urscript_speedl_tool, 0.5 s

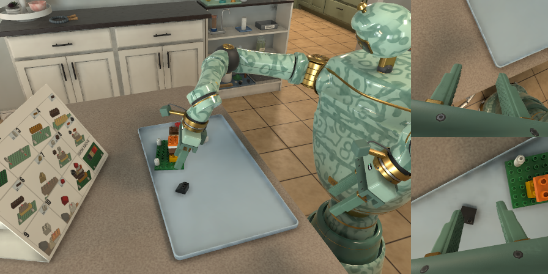R -78 608 771, -36 93 -1, -7 -1 100, 47. L 282 520 517, -55 82 16, 28 0 96, 50. Base. Camera 707, 0 57 82, 100 0 0

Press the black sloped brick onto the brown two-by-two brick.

speedl(in_tool([-0.029, -0.047, 0.052, -0.24, -0.03, 0.62]), a=5) # right
rq_move(146) # right
speedl(in_tool([0.000, 0.000, 0.000, 0.00, 0.00, 0.00]), a=5) # left
rq_move(139) # left
set_base([0.000, 0.000, 0.000])
